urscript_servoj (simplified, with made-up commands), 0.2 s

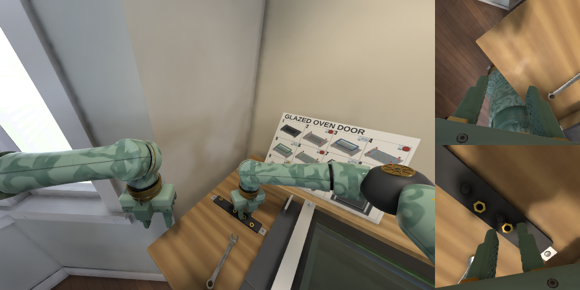R joints 98 22 -106 84 113 -85 72, 545 -104 27, 0 0 -100, 26 -96 0, 24. L joints 105 43 -91 121 128 -109 114, 431 161 159, 0 0 -100, 1 -100 0, 47. Torso joints 246. Base. Head 0 30. Camera 197 0 535, 87 0 -50, 0 -100 0
right: servoj([1.7093, 0.3858, -1.8545, 1.4626, 1.9690, -1.4907, 1.2582])
right: rq_move(198)
left: servoj([1.8337, 0.7583, -1.5886, 2.1123, 2.2332, -1.9104, 1.9819])
left: rq_move(145)
set_torso([0.246])
set_base([0.000, 0.000, 0.0000])
set_head([0.0017, 0.5234])

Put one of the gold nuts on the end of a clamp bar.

right: servoj([1.6875, 0.3802, -1.8558, 1.4476, 1.9477, -1.4759, 1.2438])
set_base([0.000, 0.000, 0.0007])
